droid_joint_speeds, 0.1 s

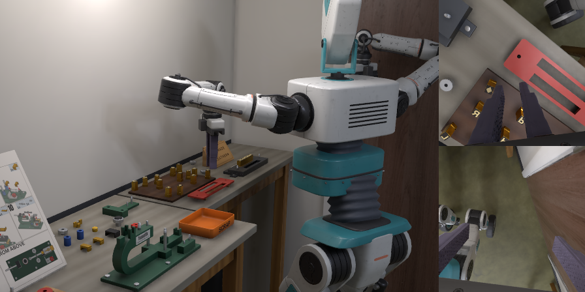R joints 10 115 20 125 -52 98 -140, 281 -340 241, 0 0 -100, 0 -100 0, 128. L joints 108 55 -107 117 -82 83 -47, 402 235 72, 1 -1 -100, -96 29 -1, 24. Torso joints 333. Base. Camera -1238 1365 632, 79 -56 -24, -57 -82 2

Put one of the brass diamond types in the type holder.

[0.00, -0.03, -0.03, 0.04, -0.04, -0.02, 0.02, 0.00, 0.00, 1.01, 0.02, 0.37, -0.27, 0.24, -1.69, 0.81, 0.016, 0.000, 0.000, 0.00]
